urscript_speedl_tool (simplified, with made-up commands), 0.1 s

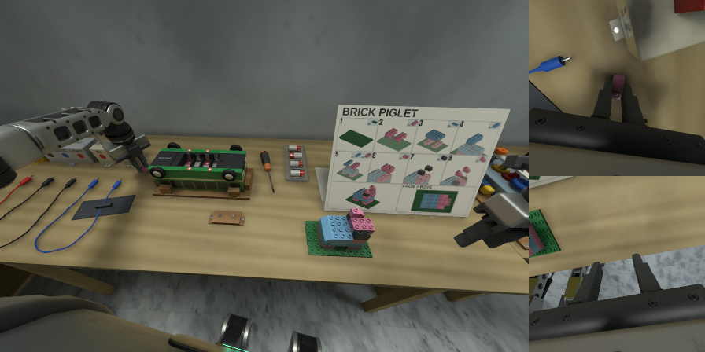R 417 336 146, 0 100 0, 100 0 -3, 46. L -443 440 465, -6 100 4, 56 0 83, 15. Base. Head 12 46. Camera 467, 0 72 69, 100 0 0

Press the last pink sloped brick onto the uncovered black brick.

right: speedl(in_tool([0.000, 0.000, 0.000, 0.00, 0.00, 0.00]), a=5)
right: rq_move(149)
left: speedl(in_tool([-0.003, 0.012, -0.201, -0.03, 0.00, 0.52]), a=5)
left: rq_move(255)
set_base([0.000, 0.000, 0.00])
set_head([0.00, 0.00])
